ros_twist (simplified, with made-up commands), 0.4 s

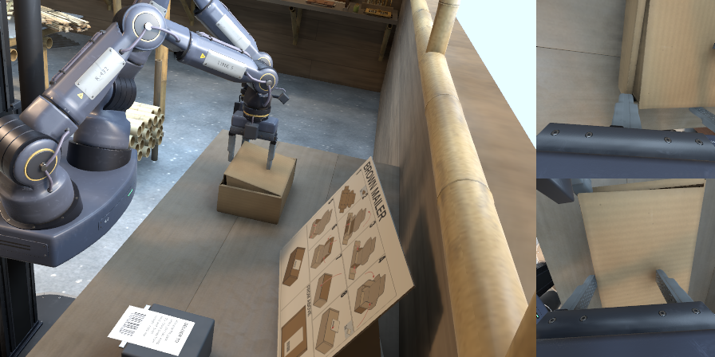R 453 177 100, 0 1 -100, 100 -5 0, 91. L 419 305 87, 1 -23 -97, -2 -97 23, 0. Base. Camera 605 -1067 691, -7 89 -45, 98 15 13

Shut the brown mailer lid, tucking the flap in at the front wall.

right_twist: {linear: {x: -0.035, y: -0.123, z: 0.153}, angular: {x: 0.38, y: 0.14, z: -0.22}}
right_gripper: {position: 0.053}
left_twist: {linear: {x: 0.000, y: 0.000, z: 0.000}, angular: {x: 0.00, y: 0.00, z: 0.00}}
left_gripper: {position: 0.000}
cmd_vel: {linear: {x: 0.000, y: 0.000}, angular: {z: 0.000}}
